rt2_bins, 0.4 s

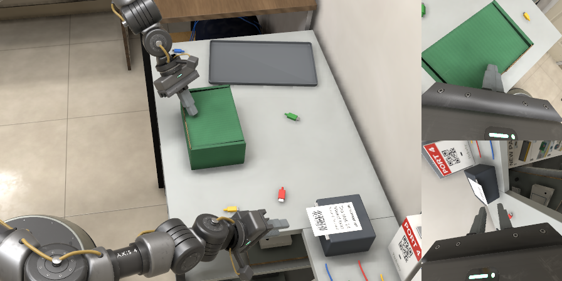R 797 -358 100, 84 25 -48, -50 0 -87, 26. L 652 27 101, 36 -47 -81, -80 -60 0, 0. Base. Camera 543 -898 1120, 11 62 -78, 99 -16 1

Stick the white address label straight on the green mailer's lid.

0 128 128 128 128 128 128 196 113 128 128 128 128 128 255 142 128 128
